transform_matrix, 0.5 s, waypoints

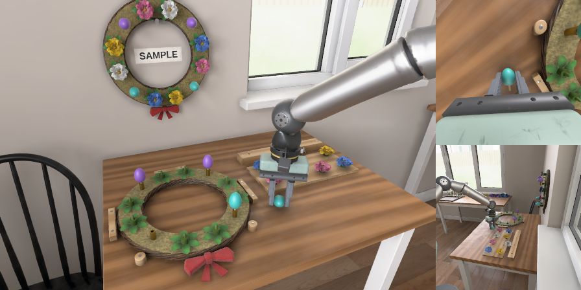R 601 88 21, -2 6 -100, 95 32 0, 28. Base. Camera 483 645 454, 42 -79 -45, -88 -47 0
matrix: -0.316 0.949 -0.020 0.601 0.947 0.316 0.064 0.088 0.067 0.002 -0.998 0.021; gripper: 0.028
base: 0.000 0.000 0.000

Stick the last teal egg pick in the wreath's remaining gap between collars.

matrix: -0.262 0.965 0.012 0.621 0.953 0.257 0.158 0.113 0.149 0.053 -0.987 0.090; gripper: 0.000
